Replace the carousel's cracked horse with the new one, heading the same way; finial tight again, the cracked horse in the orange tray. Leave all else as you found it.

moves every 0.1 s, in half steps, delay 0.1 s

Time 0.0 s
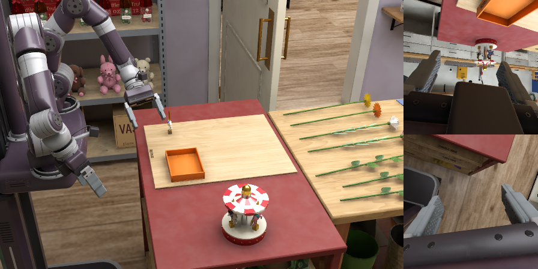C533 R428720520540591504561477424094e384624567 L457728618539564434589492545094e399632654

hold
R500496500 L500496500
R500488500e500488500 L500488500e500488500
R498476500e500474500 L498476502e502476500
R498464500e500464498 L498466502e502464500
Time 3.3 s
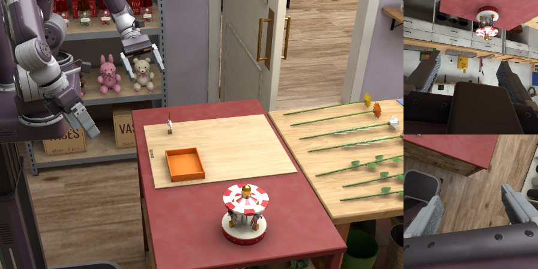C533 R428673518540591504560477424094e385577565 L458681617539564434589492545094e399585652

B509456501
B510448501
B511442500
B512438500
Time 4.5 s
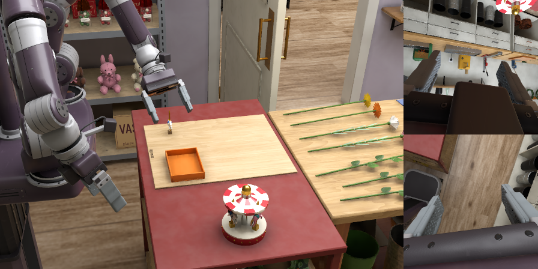C533 R454673452540592505561477424094e408577502 L482681551539565434589492545094e423585588

hold
hold
hold
hold
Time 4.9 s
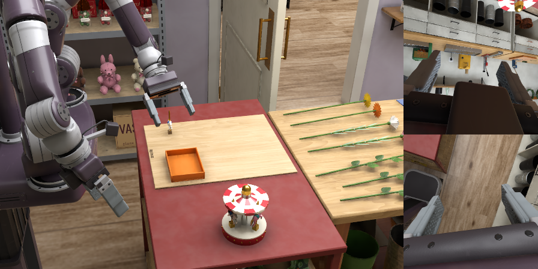C533 R454673450540591505561477424094e410577497 L483681549539564434589492545094e425585584

hold
hold
hold
hold
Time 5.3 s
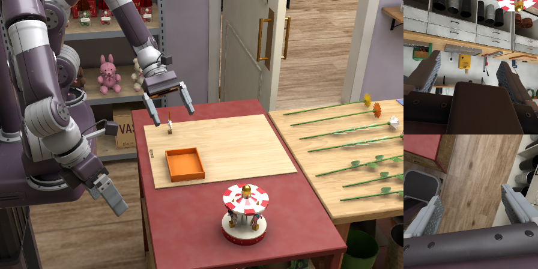C533 R454673450540591505561477424094e410577497 L483681548539564434589492545094e425585584

hold
R516510524500500502460 L504510534508494506500
R538522542500500506460 L510520566518488512500
R556532558500502508468 L518526588524484516500
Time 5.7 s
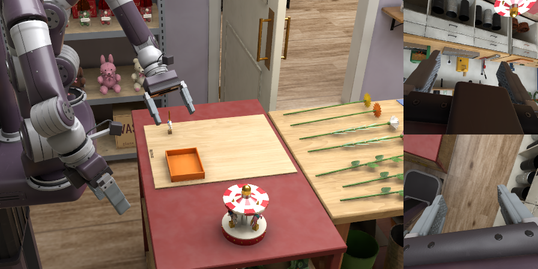C533 R457675453539592505561478424067e410577496 L484683553539568438588493547094e425585584

R564538570500502508500 L520532602526478518500
R568542578500502508500 L522534608530476518500
R568540578500502508500 L520534610530476516500
R568540578502500506500e566506472 L520532610532476514500
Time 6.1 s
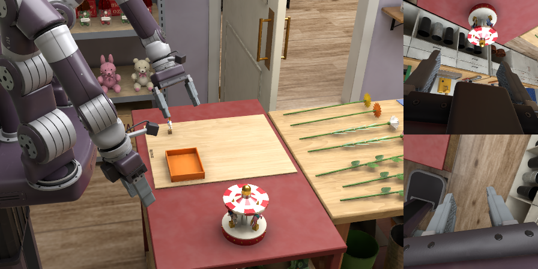C533 R470684467531595503561482423050e412577490 L488690575537583459581493559094e427585588

R568540580502500506500e580514486 L520532612532474514500
R566540580502502508500e588520500 L520530612532472512500
R568538580502502508500e590526512 L518530612532474510500
R566538580502502508500e592528524 L518528610532474508500e522508512
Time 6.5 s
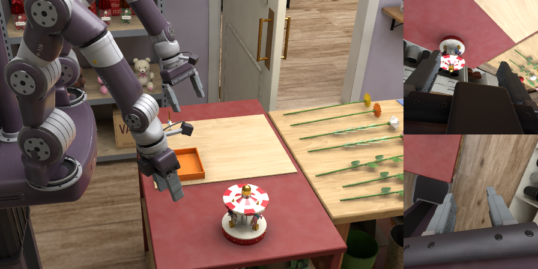C533 R485693483524597502562486422050e430580486 L492697598533593485570487570094e433586593

R564540580500500508500e550516516 L516526606532474506500e536518522
R564542578500500506500e586538538 L512520582526480504500e524508510
R564542576502502508500 L506516558518486502500e522514514
R566544576502502508500 L502508532510490500500e512508508
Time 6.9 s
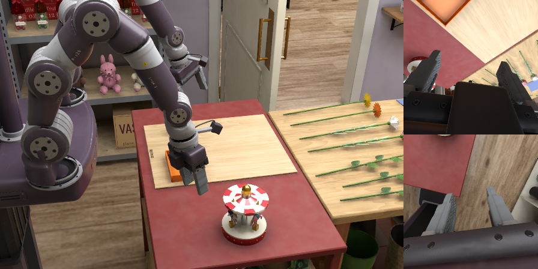C533 R500702500517599501562490422050e449587492 L496702618530595508559475577094e440590598

R566542576502502508500 Le504502502
R564542574502502508500
R562540572502500508500
R564540574500500508500
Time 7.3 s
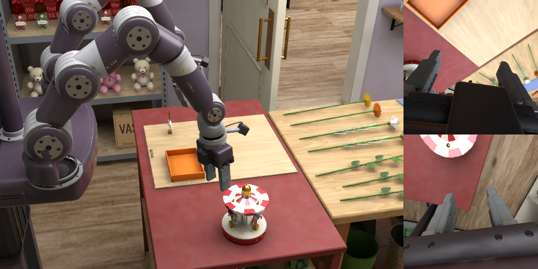C533 R514712516509600500561495421050e466598502 L496703621529595512557473578094e441591599

R564542574500502508500
R564542572500502508500
R560538566502502506500
R544528552502502504500
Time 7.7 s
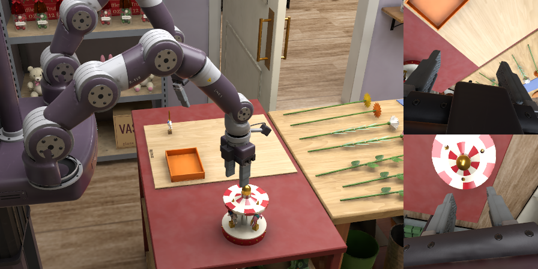C533 R528721531502600499560498420050e478615512 L496703621529595512557473578094e441591599

R526518532502500502500
R510506514
R502500502
hold
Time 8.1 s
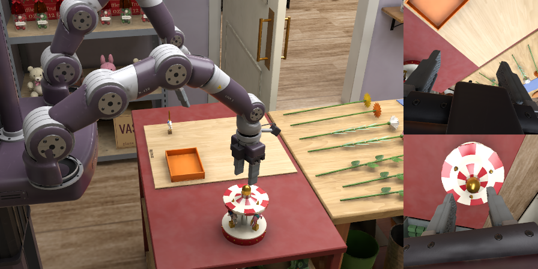C533 R534724538500600500560500420050e482626516 L496703621529595512557473578094e441591599

hold
hold
hold
hold
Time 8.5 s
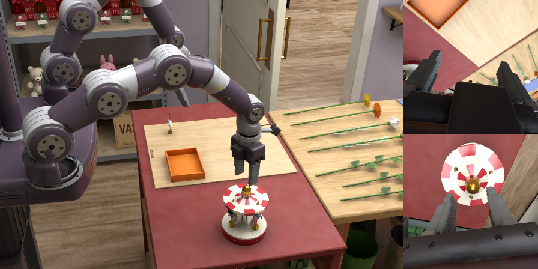C533 R534724538500600500560500420050e482626516 L496703621529595512557473578094e441591599

R496496498 L496496498
hold
hold
hold
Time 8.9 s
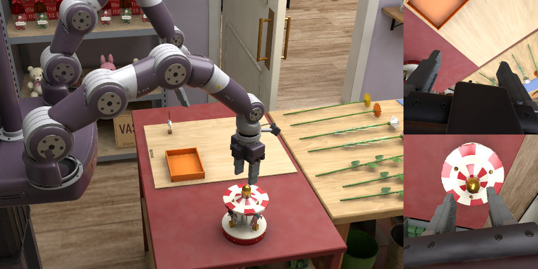C533 R534724538500600500560500420050e482626516 L496703621529595512557473578094e441591599

hold
R502514496500504500500
R504528494500506500500
R502536494500504500500
R500538496
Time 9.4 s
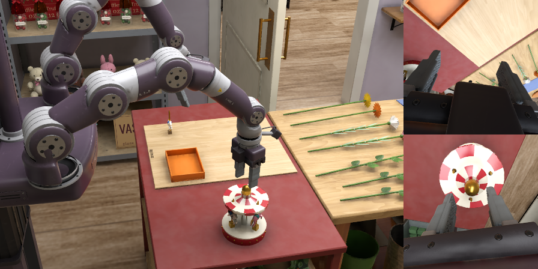C533 R535727537500600500558500419050e483628516 L496703621529595512557473578094e441591599

R500536498 L498498498
R498534498
R498520498
hold
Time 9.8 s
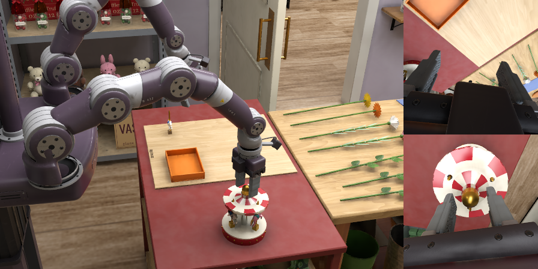C533 R535736537499600500558500418050e485635517 L496703621529595512557473578094e441591599

hold
R498498498500502500460
R498498498500502500460
R498498498500500500460 L498498498
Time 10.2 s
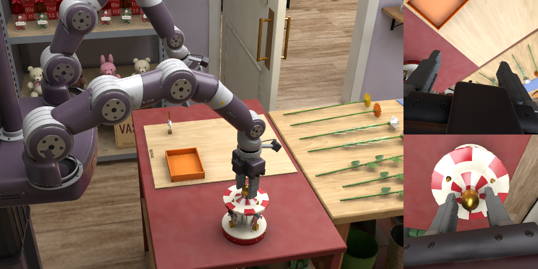C533 R535737537500600500557500418045e485635517 L496703621529595512557473578094e441591599

R498498498500500500490
R498498498500500500490
R498498498500500500490
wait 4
R498502498500492500500
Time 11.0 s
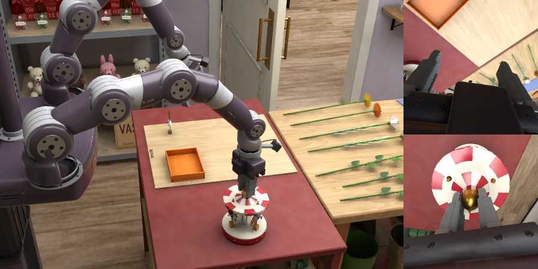C533 R535737537500600500557500418025e485635517 L496703621529595512557473578094e441591599

R498504498500478500500
R498504498500442500500
R496504498500404500500
R496502498500384500500
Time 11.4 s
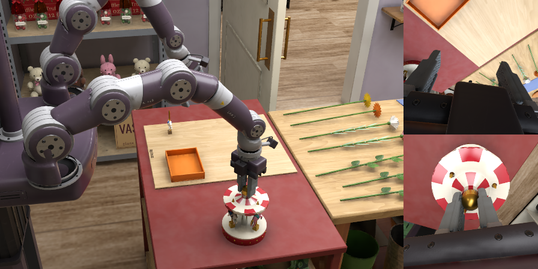C533 R535737537500600500579500439025e485636517 L496703621529595512557473578094e441591599

R496502498500382500500
R496500498500380500500
R496500498500380500500
R496498498500382500500
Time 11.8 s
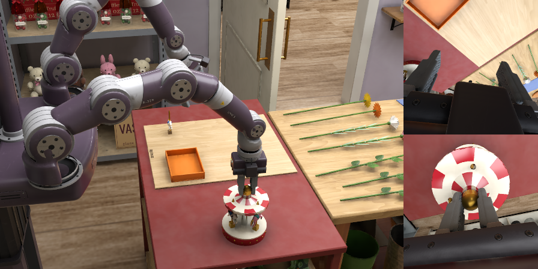C533 R535737537500600500597500524025e485635517 L496703621529595512557473578094e441591599

R496498498500382498500
R496498498500382498500
R498498498500382500500
R498498498500382500500
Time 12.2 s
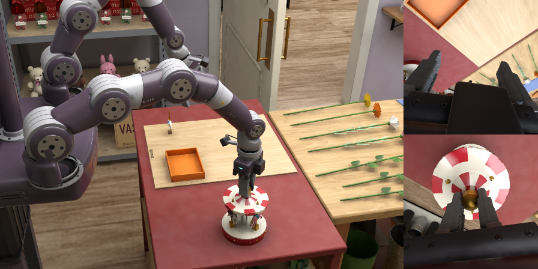C533 R535737537500600500543500590025e485635517 L496703621529595512557473578094e441591599

R498498498500382498500
R498498498500384498500
R498498498498384500500
R498498496498382500500
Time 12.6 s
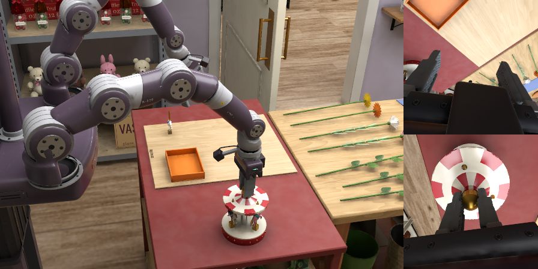C533 R535737537500600500457500590025e485635517 L496703621529595512557473578094e441591599

R498498496498382498500
R498498498500384498500
R498498498498382498500
R498498498498382498500
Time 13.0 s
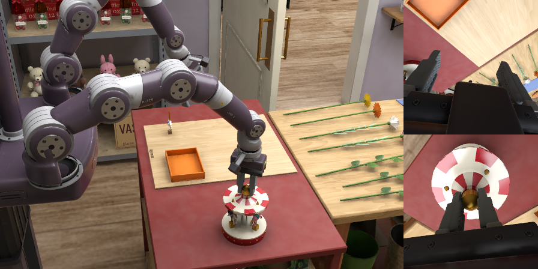C533 R535737537500600500403500524025e485635517 L496703621529595512557473578094e441591599

R498498498500382498500
R498498498500382498500
R498498498500382498500
R498498498500382498500
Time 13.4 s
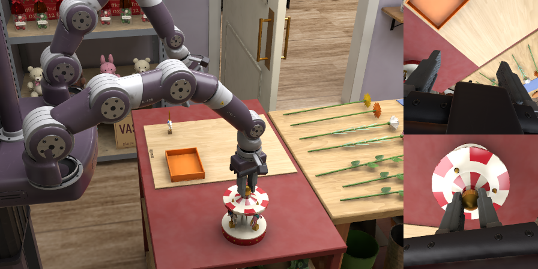C533 R535737537499600500420500440025e485636517 L496703621529595512557473578094e441591599

R498498498500382498500
R498498498500384498500
R498498498500390498500
R498498498500432500500
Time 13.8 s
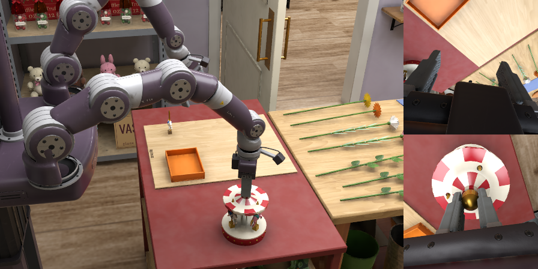C533 R535736537500600500486500401025e485636517 L496703621529595512557473578094e441591599

R498498498500476500510
R498498498500496500509
R498498498500508500500
R498498498500550500500
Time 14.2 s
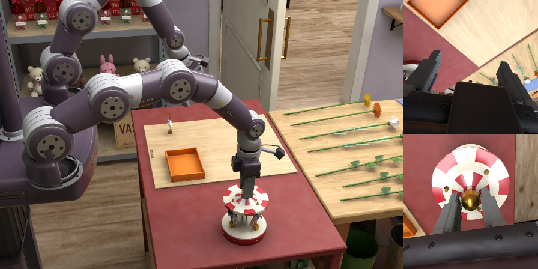C533 R535736537500600500516500401034e485636517 L496703621529595512557473578094e441591599

R498498498500596500500
R498498498500616500500
R498498498500620500500
R498498498500620500500
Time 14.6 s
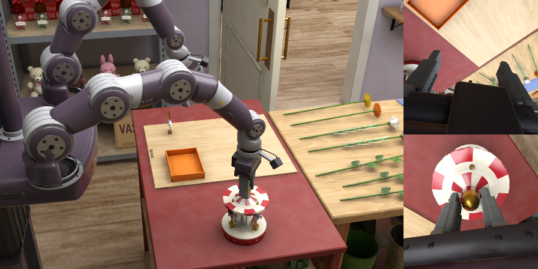C533 R535737537500600500449499414034e485636517 L496703621529595512557473578094e441591599

R498498498500620500500
R498498500500616500500
R498498500500616500500
R498498498500620500500
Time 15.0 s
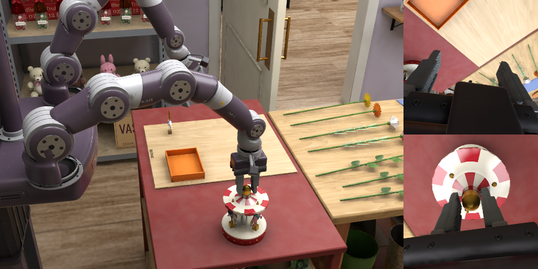C533 R535736537500600500401499486034e485636517 L496703621529595512557473578094e441591599

R498498498500620500500
R498498498502618498500
R498498498502618498500
R496498498500618500500
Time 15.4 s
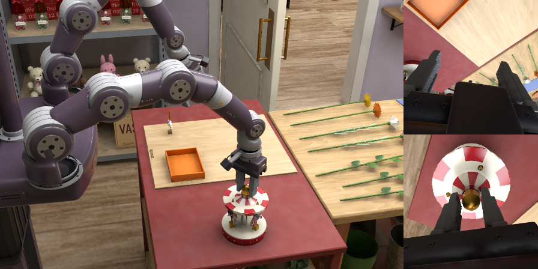C533 R535736537500600500428500570034e485636517 L496703621529595512557473578094e441591599

R496498498500618502500
R498498498502618500500
R498498498502618500500e506496500 Le500502500
R498498498502620500500
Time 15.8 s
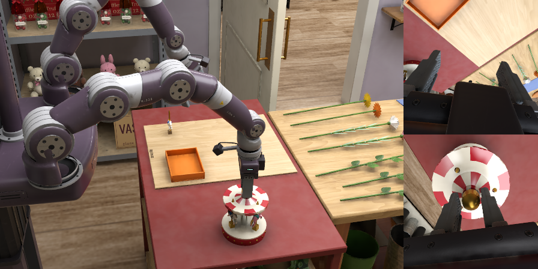C533 R535736537500600500509500600034e485636517 L496703621529595512557473578094e441591599

R498498498500618500500
R498498500500618500500
R498498500502618500500
R498498498502616500500
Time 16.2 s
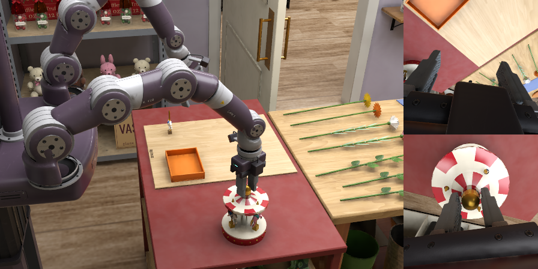C533 R535736537500600500584501555034e485635517 L496703621529595512557473578094e441591598

R498498498500618500500
R498498498500618500500
R496498498500618500500
R498498498500620500500
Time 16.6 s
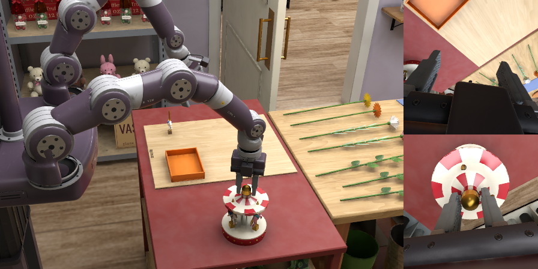C533 R535736537499600500595500469034e485635517 L496703621529595512557473578094e441591598

R498498500500610498500
R498498498500568498500
R498498498500524500500
hold
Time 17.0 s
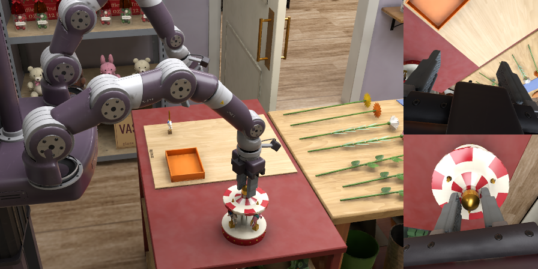C533 R535736537500600500557500418034e485635517 L496703621529595512557473578094e441591598

hold
R498498498500498500466
hold
hold
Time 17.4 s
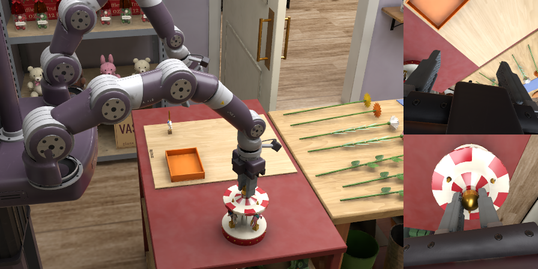C533 R535737537500600499557500418026e485635517 L496703621529595512557473578094e441591598

hold
R498498498500492500500
R498498498500450500500
R498498498500406500500
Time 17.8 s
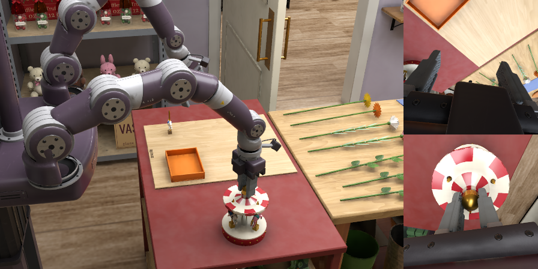C533 R535737537500600499563500423026e485635517 L496703621529595512557473578094e441591598

R498498498500386500500
R498498498500382500500
R498498498500382500500
R498498498500382500500
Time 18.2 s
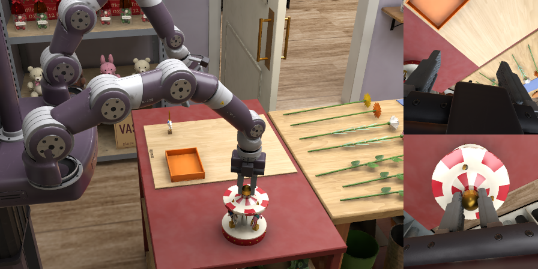C533 R535736537500600500600500497026e485635517 L496703621529595512557473578094e441591598

R498498498500380500500
R498498498500380500500
R498498498500382500500
R498498498500382500500
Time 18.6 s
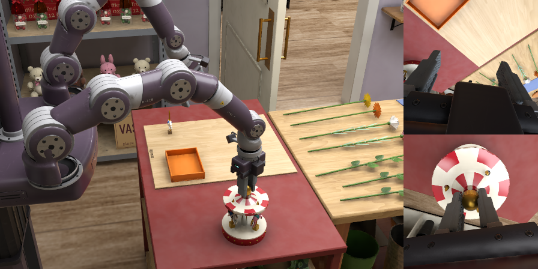C533 R535736537500600500573500568026e485635517 L496703621529595512557473578094e441591598

R498498498500380500500
R498498498500380498500
R498498498500382498500
R498498498500382500500
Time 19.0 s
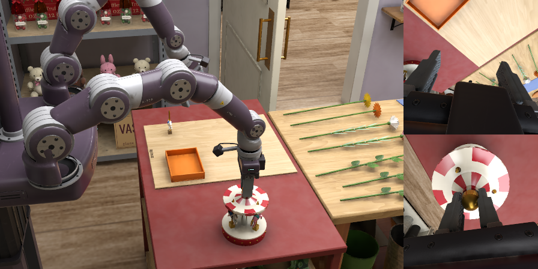C533 R535736537500600500481500598026e485635517 L496703621529595512557473578094e441591599

R498498498498382500500
R498498498498380498500
R498498498498382498500
R498498498498382498500
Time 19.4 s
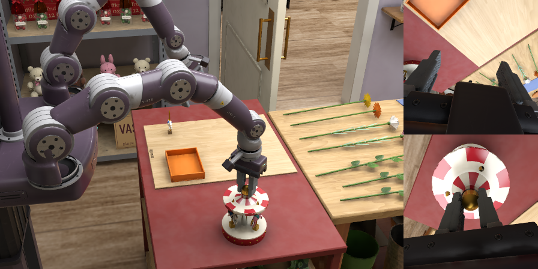C533 R535736537500600500411500546026e485635516 L496703621529595512557473578094e441591598

R498498498500382498500
R498498498500382498500
R498498498498382498500
R498498498500382498500
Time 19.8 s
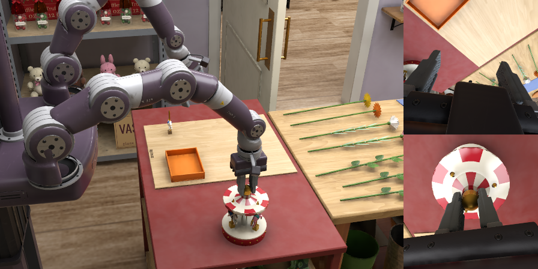C533 R535736537499600500409499459026e485636516 L496703621529595512557473578094e441591598

R498498498500382500500
R498498498500382500500
R498498498500380500500
R498498498500390500500
